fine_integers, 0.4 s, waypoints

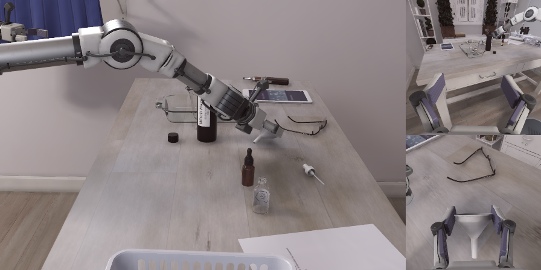R 846 -480 921, 81 6 -58, 7 -100 0, 62. L 507 361 1087, 48 -88 -7, -88 -48 -2, 96. Camera -125 -1372 1452, 58 71 -39, 78 -63 1
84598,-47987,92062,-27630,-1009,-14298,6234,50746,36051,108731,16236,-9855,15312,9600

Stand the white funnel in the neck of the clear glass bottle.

76397,-49116,91966,-26351,-4069,-13690,5659,50647,36007,108792,16250,-9869,15323,9600
